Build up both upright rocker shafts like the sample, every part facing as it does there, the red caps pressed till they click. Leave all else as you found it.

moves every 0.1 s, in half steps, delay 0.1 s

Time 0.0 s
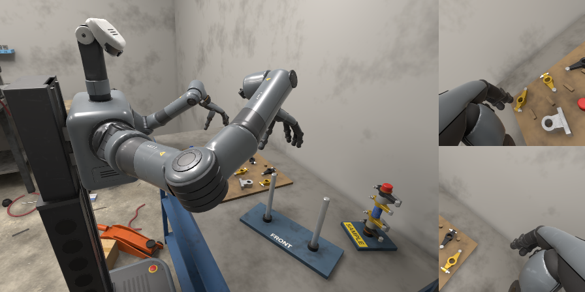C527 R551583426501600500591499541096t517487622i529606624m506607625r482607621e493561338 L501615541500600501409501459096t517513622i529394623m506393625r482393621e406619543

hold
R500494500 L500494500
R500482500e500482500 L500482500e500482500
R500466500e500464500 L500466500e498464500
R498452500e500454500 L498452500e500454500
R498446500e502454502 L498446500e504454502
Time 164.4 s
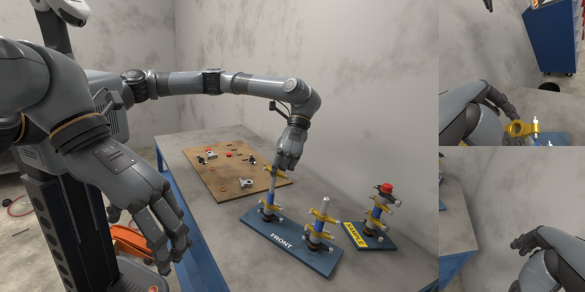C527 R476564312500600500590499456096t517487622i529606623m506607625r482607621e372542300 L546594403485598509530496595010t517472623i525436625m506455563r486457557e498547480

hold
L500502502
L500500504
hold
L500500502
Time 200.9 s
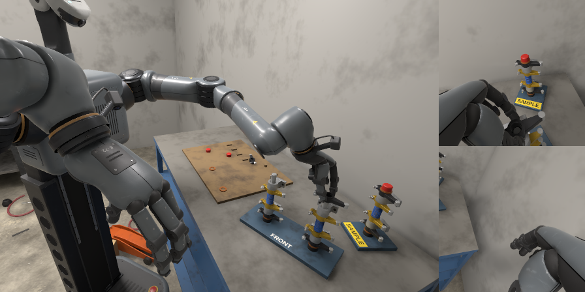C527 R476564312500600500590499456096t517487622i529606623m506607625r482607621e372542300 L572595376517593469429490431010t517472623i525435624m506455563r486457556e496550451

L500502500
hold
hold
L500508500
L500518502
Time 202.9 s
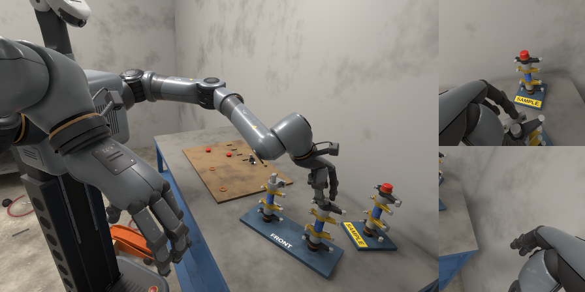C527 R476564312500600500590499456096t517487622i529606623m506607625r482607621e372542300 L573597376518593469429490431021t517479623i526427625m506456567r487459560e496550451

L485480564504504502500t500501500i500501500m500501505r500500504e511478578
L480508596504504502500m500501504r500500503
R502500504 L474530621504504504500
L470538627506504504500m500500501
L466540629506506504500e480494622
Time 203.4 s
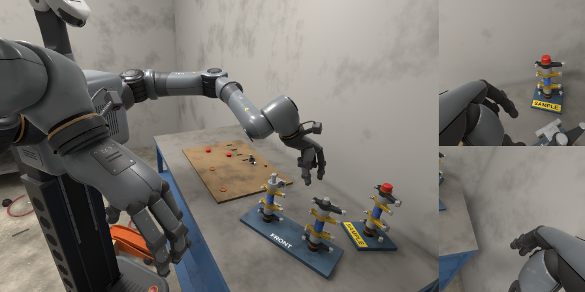C527 R476564312501600500590499456096t517487622i529606623m506607625r482607621e372542300 L568593395516594471427492432022t517480623i526427625m506457574r487460566e498547474

L466540629506506504500
L466540625506506504500
L468540627506506504500
R500498500 L468538627506506504500
L468540627506504504500
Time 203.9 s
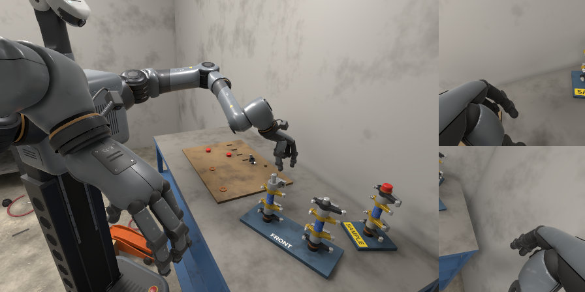C527 R476564312500600500590499456096t517487622i529606623m506607625r482607621e372542300 L559604430513596475424493436022t517480623i526427625m506456575r487460567e489545505

L468540625506504502500
L468538627506506502500
L468538627506506504500
L468538627508506504500
L468538627508504502500
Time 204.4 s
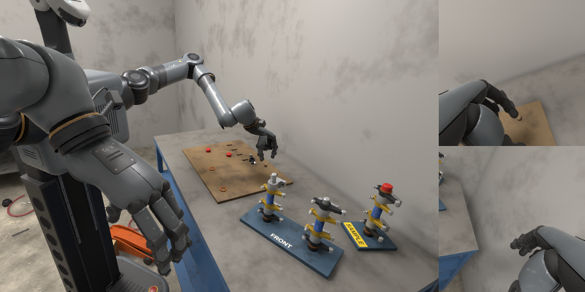C527 R476564312500600500590499456096t517487622i529606623m506607625r482607621e372542300 L551615465509598480420495440022t517480623i526427625m506456575r487460567e470539526

L470540627506504502500
L470538621506506502500
L472534613506504502500
L478526586504502502500
L485518558502502500500
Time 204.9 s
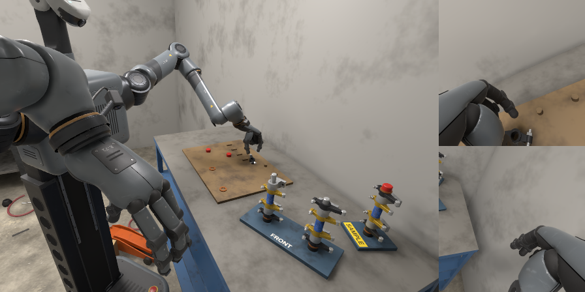C527 R476564312500600500590499456096t517487622i529606623m506607625r482607621e372542300 L543626498506599486418497443022t517480623i526427625m506456575r487460567e454530534

L493508530
hold
hold
hold
L510516490
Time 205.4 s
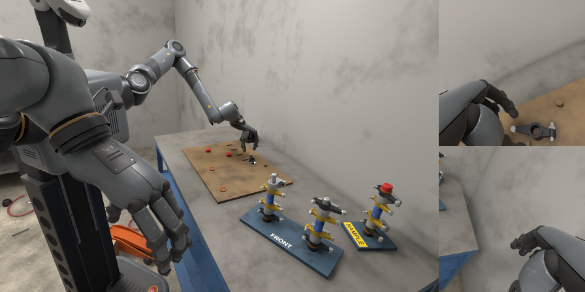C527 R476564312500600500590499456096t517487622i529606623m506607625r482607621e372542300 L541628506506599486417497444022t517480623i526427625m506456575r487460567e451528534

L518534484
L520544484500498502500
L514542488
L508536492
L500526498
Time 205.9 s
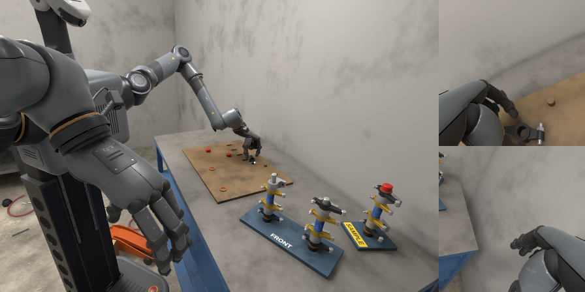C527 R476564312500600500590499456096t517487622i529606623m506607625r482607621e372542300 L544637503505599486418496443022t517480623i526427625m506456575r487460567e458535533

L498514500
hold
hold
hold
Lt500496500i500504500
R498500500
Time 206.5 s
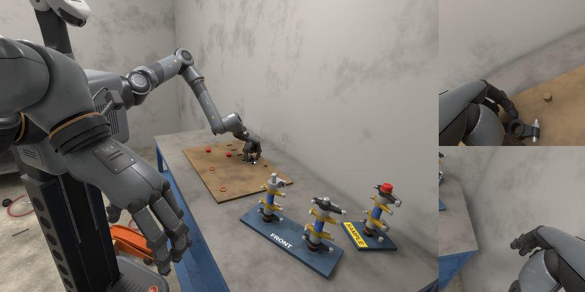C527 R476564312500600500590499456096t517487622i529606623m506607625r482607621e372542300 L545640502506599486418497443022t517480623i526427625m506456575r487460567e460537533

Lt500496500i500504500
Lt500497500i500504500
Lt500497500i500504500
Lt500497500i500504500
Lt500497500i500504500
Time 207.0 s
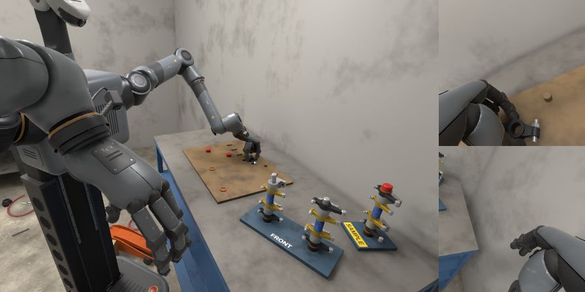C527 R476564312500600500590499456096t517487622i529606623m506607625r482607621e372542300 L545640502506599486418497443014t517475623i525433625m506456575r487460567e460537533

Lt500499500i500502500
Lt500493499i499507498m500500498r500500498
Lt501487497i499512496m500500497r500500497
L500492500t502485496i499514495m500500497
L500478500t502484496i499515495m500500497r500500497
L502456492502504498500m500500497r500500497
L502430482502510498500t503485496m500500497r500500497
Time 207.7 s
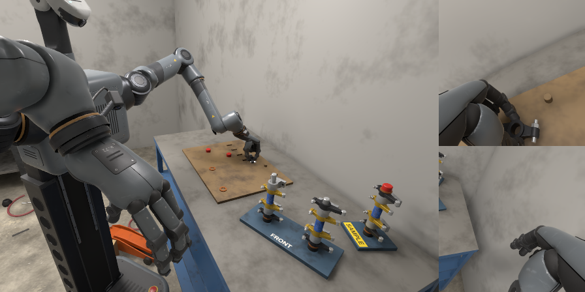C527 R476564312500600500590499456096t517487622i529606623m506607625r482607621e372542300 L545638502505599486418497443010t516472623i525436624m506456571r487460563e459536533

L505420458500526500500m500500497r500500497
L509426428500546500500
L512440404500562500500m500500497r500499497
L514452392500568500500
L514458384498572500500
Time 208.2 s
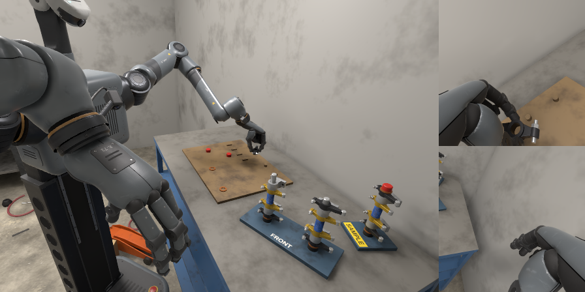C527 R476564312501600500590499456096t517487622i529606623m506607625r482607621e372542300 L546620488502599486404498472010t516472623i525436625m506456567r487459559e454530533

L514460386500572500500m500499498r500499499
L514458386500574500500
L514458382500574500500e555516471
L514458382500572500500
L514456380500574498500
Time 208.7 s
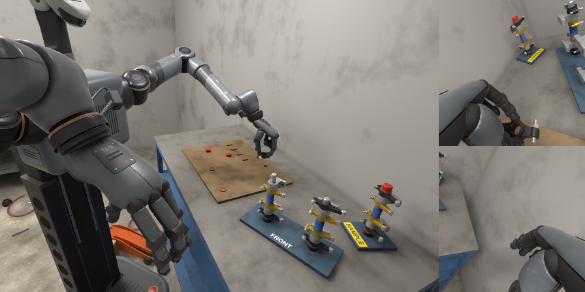C527 R476564312500600499590499456096t517487622i529606623m506607625r482607621e372542300 L549609457492599488408497539010t516472623i525436625m506455564r487458557e465535529

L510460384500572500500
L510458382500572500500
L510460382498574500500
L510460380498574498500e574522393
L510460382498572498500
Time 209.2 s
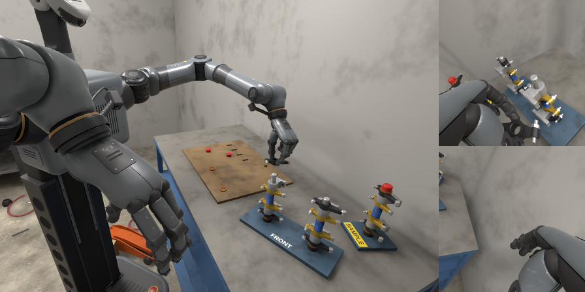C527 R476564312500600499590499456096t517487622i529606623m506607625r482607621e372542300 L552598425486599496454497589010t516472623i525436625m506455564r487458557e485541510

L508460386500568498500t505485496
L504468404500558498500
L503476432500542498500
R500498502 L501486464500524500500
R500498504 L502494490
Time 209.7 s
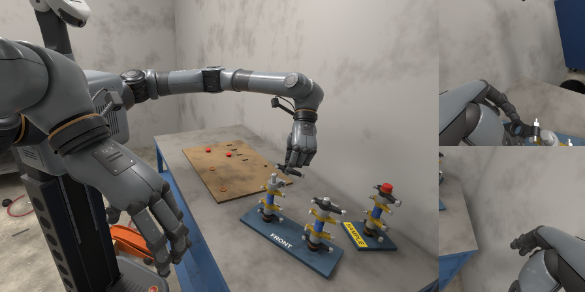C527 R476564312500600500590499456096t517487622i529606623m506607625r482607621e372542300 L554589397487599504509497600010t517472623i525436625m506455564r487458557e498545477

hold
hold
hold
L488502510500502500500
R498500498 L478504518500506500500
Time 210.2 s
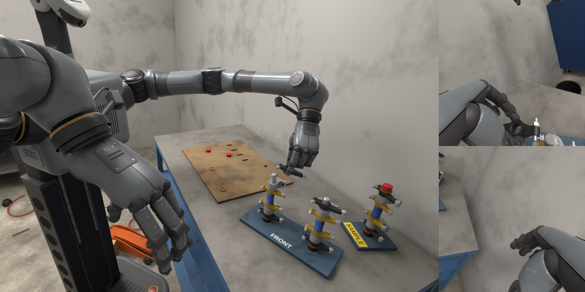C527 R476564312500600499590499456096t517487622i529606623m506607625r482607621e372543300 L554588396487599505513497599010t518472623i525436625m506455564r487458557e498545474

L472504527500508498500e497496542
L471502531500508498500e495492544
L473504531502506500500e495492536
L478504522502506502500
L490506508t502485496
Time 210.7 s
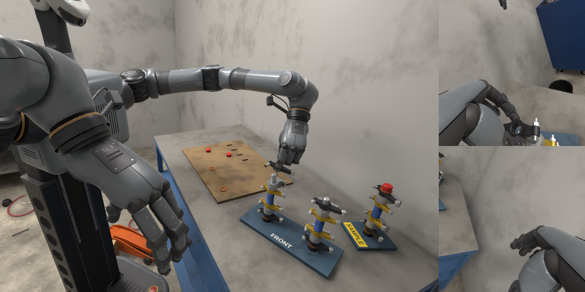C527 R476564312500600499590499456096t517487622i529606623m506607625r482607621e372542300 L547590403488599506519496598010t518472623i525436625m506455564r487458557e497544484

L498512498
L500516494
L500514494
L500512494
L500512496
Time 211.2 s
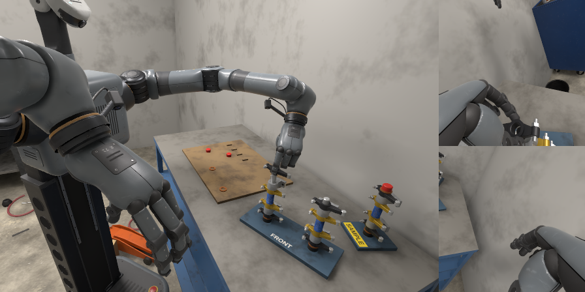C527 R476564312500600500590499456096t517487622i529606623m506607625r482607621e372543300 L546593403487599507520496598010t517472623i525436625m506455564r487458557e497545485

L500514498
L500512502
L500508502
L500502504
hold
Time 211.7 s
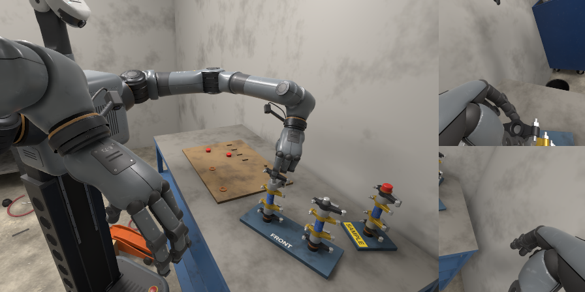C527 R476564312500600500590499456096t517487622i529606623m506607625r482607621e372543300 L546596403487599507520496598010t517472623i525436625m506455564r487458557e497547484

hold
L500508502
L500518504
L500524504
R502500502 L502522502
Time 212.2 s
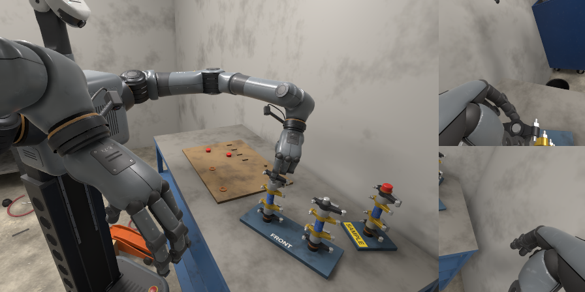C527 R476564312500600500590499456096t517487622i529606623m506607625r482607621e372543300 L546598403487599507520496598010t517472623i525435625m506455564r487458557e497548485

L500514502
hold
hold
hold
L502502502t501493498i499508498
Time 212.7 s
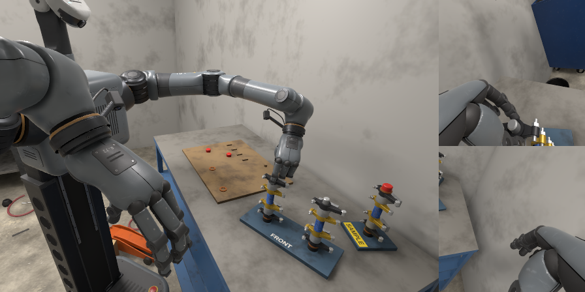C527 R476564312500600500590499456096t517487622i529606623m506607625r482607621e372543300 L546601403487599507520496598010t517472623i525435625m506455564r487458557e497549485

L502504502t501500500i500501500
Lt500501500i500499500
R498498500 L500502502t500502500i500499500
Lt500502500i500499500
R500500500 L500498500t500503500i500498500
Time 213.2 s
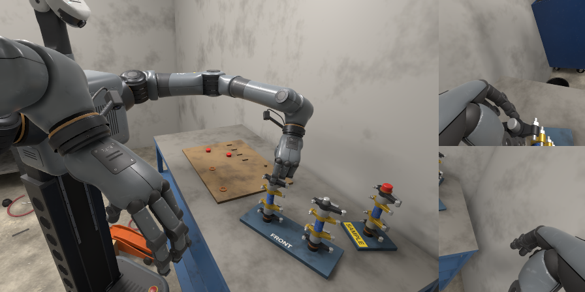C527 R476564312501600500590499456096t517487622i529606623m506607625r482607621e372543300 L546602403487599507520496598013t517473623i525432625m506455564r487458557e497549485

L500484500t500506500i501494499m500501504r500501504
L500466500t500506500i501494499m500501507r500501505
L500450500i500497500m500501507r500501505
L498442498m500500506r500501505e498472498
L498448498m500500504r500501505
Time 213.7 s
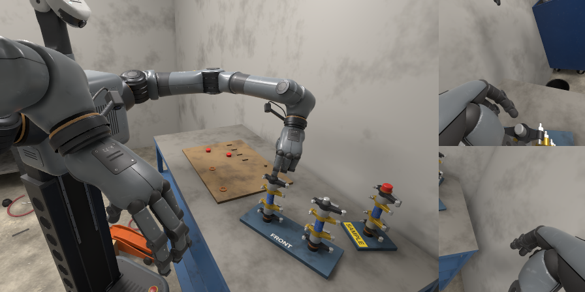C527 R476564312500600500590499456096t517487622i529606623m506607625r482607621e372543300 L546594403487599507520496598022t517480623i526426625m506457571r487459562e497547485

L500464500m500500503
L500482500
hold
hold
hold
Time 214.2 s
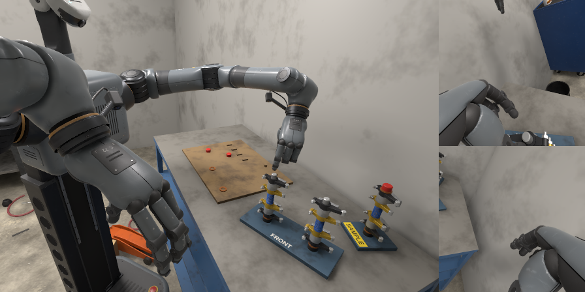C527 R476564312500600500590499456096t517487622i529606623m506607625r482607621e372542300 L546587403487599507520496598022t517480623i526427625m506457575r487460566e497543484

hold
Lt500504501i500495501
Lt500513502i502485502
Lt500524500i502477500
Lt500527498i502476498
Lt500520497i502483497
R500500502 L500500502
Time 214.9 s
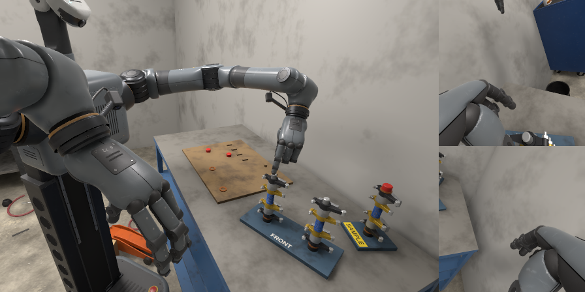C527 R476564312500600500590499456096t517487622i529606623m506607625r482607621e372542300 L546587403487599507520496598056t517503624i528403626m506457575r487460566e497543484

hold
hold
L490510520500498500500t501498501i500503501
L479522540500494502500t500492502i499508501
L465534567502488504500t500489502i499511501
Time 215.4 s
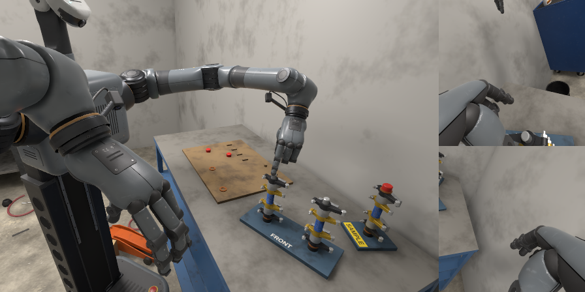C527 R476564312500600500590499456096t517487622i529606623m506607625r482607621e372542300 L546588404487599507520496598070t517513622i529397624m506457575r487460566e496544486

L458544585502486506500t500487501i499510500
L452550597500484506500e452490599
L448552599500484508500i500506493
L448554599502484508500i500508488
R498500498 L448554597502484508500t500499496i500510485
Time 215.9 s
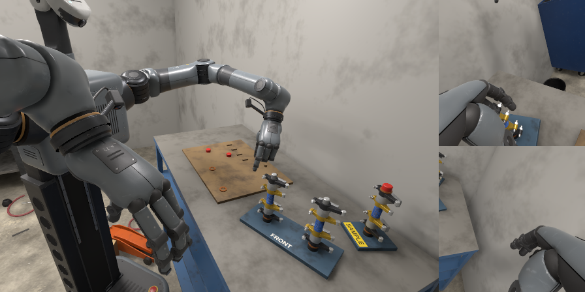C527 R476564312500600500590499456096t517487622i529606623m506607625r482607621e372542300 L534600427482598505507496600046t517497625i527412624m506457575r487460566e485542511

L450552597502484508500t500494491i500510490
L448554599502484508500t500489484i500504495
R500500500 L448554599500484506500t500490486i500503498
L450556601500484506500t500494495i500502499
L450554599502484508500t500501504i500505499m500500499r500500499
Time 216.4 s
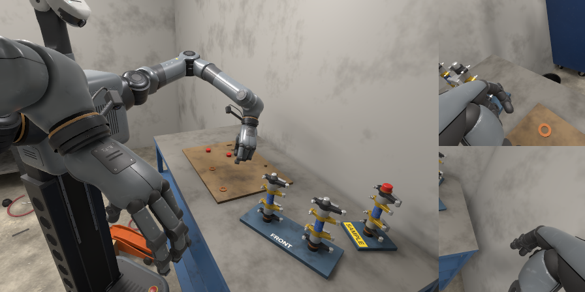C527 R476564312500600500590499456096t517487622i529606623m506607625r482607621e372542300 L520615454475597503491495599029t517486610i527425609m506457575r487460566e467537528

L450554599502484508500t500498500i500500501m500499500r500500501
L452552595500486506500t500499498i500501500r500499500
L456546587500486506500t500494497i500504499m500500498r500500498
L465534567500490506500t500492497i499508497m500500497r500500497
L477524544500494504500t500499498i500497500m500500501r500500501
